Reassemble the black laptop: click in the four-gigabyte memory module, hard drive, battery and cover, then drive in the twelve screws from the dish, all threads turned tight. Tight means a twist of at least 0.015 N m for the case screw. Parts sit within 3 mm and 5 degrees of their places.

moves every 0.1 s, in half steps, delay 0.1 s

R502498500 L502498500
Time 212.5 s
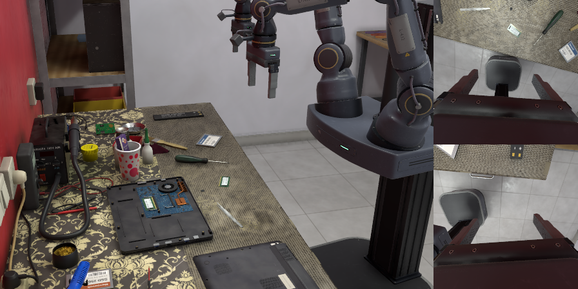C524 R524631738500600500461500592110e587538705 L530620593500600500461500592110e604541573

B505502496
B517505485
B532510471
L497502494 B544513461
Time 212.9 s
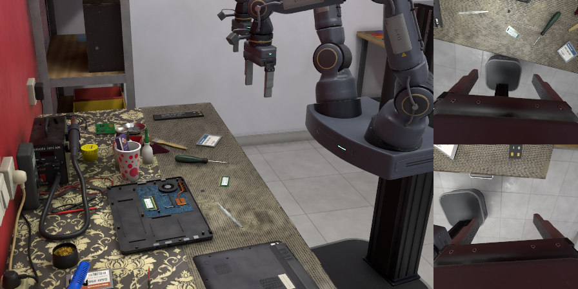C524 R524630739500600500465500594110e584538702 L524619594500600500465500594110e595541570

B548514457
B545513460
B537511467
B522506480
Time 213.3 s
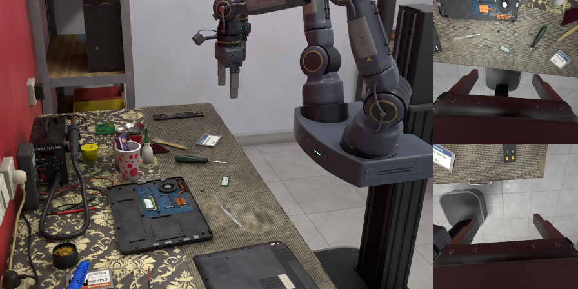C524 R520631738500600500476500597110e577538695 L502620594500600500476500597110e572541562

hold
hold
hold
hold
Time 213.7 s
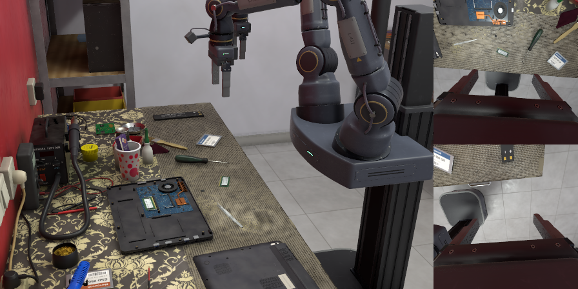C524 R521630739500600500478500597110e576538695 L502619595500600500478500597110e570541562

hold
hold
hold
L504512499500524500473
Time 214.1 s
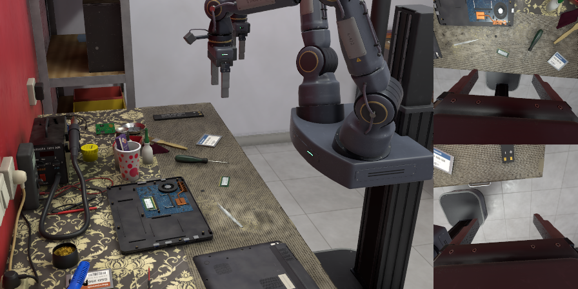C524 R520631738500600500477500597110e576538695 L501620595500600500477500597110e570541562

L506526497500548500500
L508532497500560500500
R502498498 L508534497500566500500
L508534497500568500500
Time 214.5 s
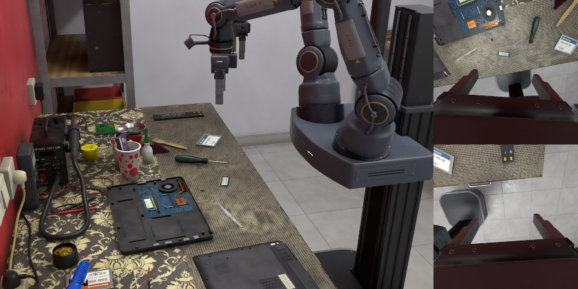C524 R520631738500600500478500597110e576538695 L502626595500600500519500598099e567542560

L508536497500570500500
L508536497500570502500
L506536497500568502500
L508536497500570500500
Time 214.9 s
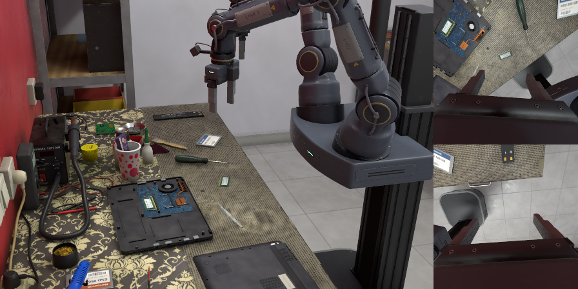C524 R520631738500600500478500597110e576538695 L503634594500600500565501576083e564544557

L508536497500570500500
L506534497500570500500
L508536497500570500500
L508536499500568500500
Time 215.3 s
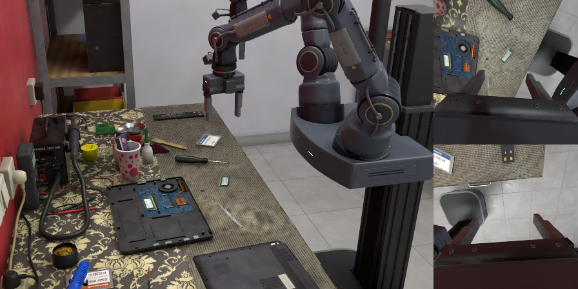C524 R520631738500600500478500597110e576538695 L504642594500600500595500532083e560547554

L508534499500568500500
L506534497500570500500
L508534497500568500500
L508536497502568500500
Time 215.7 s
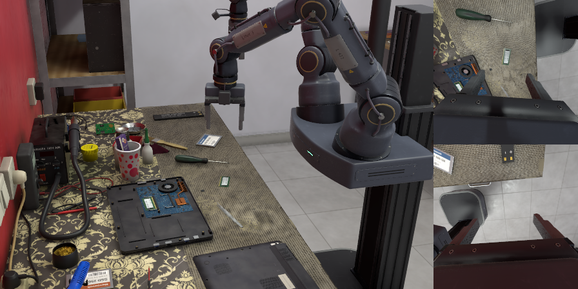C524 R520631738500600500478500597110e576538695 L505650594500600500598500480083e556551550

L506536497500568500500
L506536497500570500500
L508536499500570500500
L508536497500570500500
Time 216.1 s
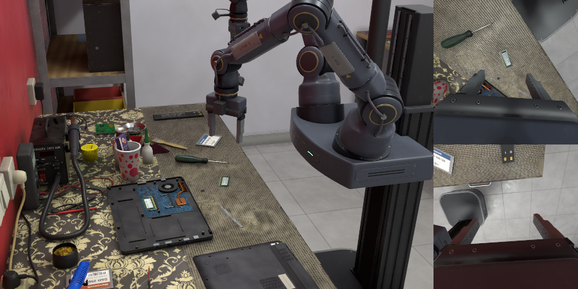C524 R520631738500600500478500597110e576538695 L506658593500600500576500435083e552556547

L506536499500570500500
L506534497502568502500
L506534497502568502500
L508536497500570500500
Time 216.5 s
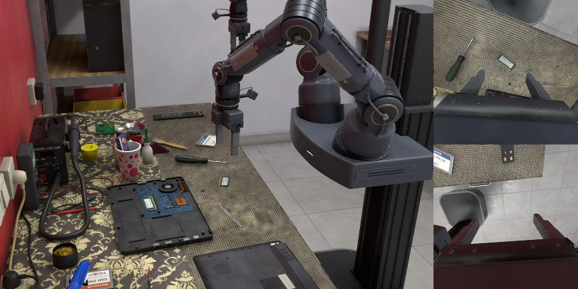C524 R520631738500600500478500597110e576538695 L507666593500600501533501406083e547562544

L508536497498568500500
L510534498500556500500
L510528498500542500500
L508516497500524500500
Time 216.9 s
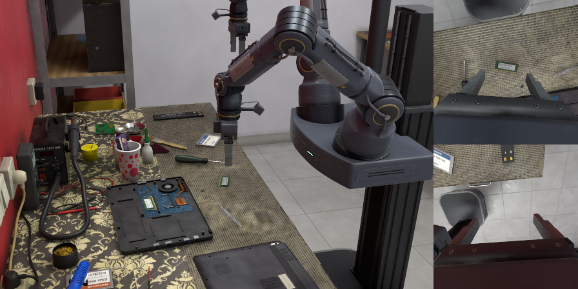C524 R520631738500600500478500597110e576538695 L508674593500600500491500400083e543567542

L504504497
hold
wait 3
L504498497
hold
